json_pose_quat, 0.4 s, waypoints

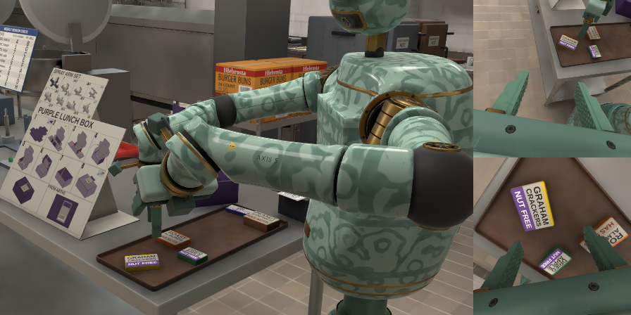R 487 -66 994, -1 0 -100, 22 -98 -1, 79. L 444 273 1173, 33 -70 -64, -91 -43 -1, 60. Base. Camera 360 1103 1498, -4 -96 -28, -100 3 4
{"right": {"position": [0.487, -0.066, 0.994], "rotation": [0.002, -0.994, -0.110, 0.006], "gripper": 0.079}, "left": {"position": [0.444, 0.273, 1.173], "rotation": [0.226, 0.763, -0.486, 0.362], "gripper": 0.060}, "base": [0.000, 0.000, 0.000]}

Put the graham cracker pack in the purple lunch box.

{"right": {"position": [0.512, -0.037, 0.991], "rotation": [0.002, -0.995, -0.104, -0.001]}, "left": {"rotation": [0.226, 0.762, -0.486, 0.363]}}
